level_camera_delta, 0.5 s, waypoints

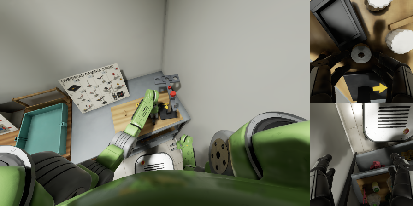R 223 1010 146, 0 100 0, -99 0 -13, 126, tips 18 -74 147, 18 74 147, -18 74 147, -18 -74 147. L 1 771 366, 9 100 0, 2 0 100, 52, tips 18 34 147, 18 -34 146, -18 -34 147, -18 34 147. Base. Head -7 59. Camera 1658, 0 85 52, 100 0 0

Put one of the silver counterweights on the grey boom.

R500500500t500500500i500500500m500500500r500500500 L500500500500500500473t500487500i500513500m500513500r500487500 B500500500
